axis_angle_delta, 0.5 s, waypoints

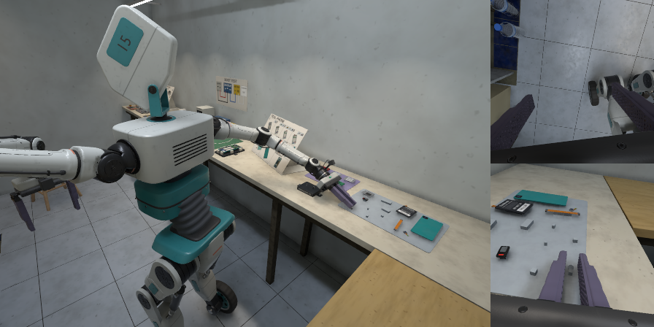R -583 -477 828, -86 28 -43, 31 95 -1, 19. L 288 327 915, 0 0 -100, 0 -100 0, 128. Base. Camera -619 566 1446, 46 -78 -42, -86 -52 2

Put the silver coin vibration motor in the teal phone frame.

right position: 0.0 0.0 -0.8; rotation: 0.09 0.73 0.68 0.5
left position: 0.0 0.0 0.0
base: 0.0 0.0 0.0
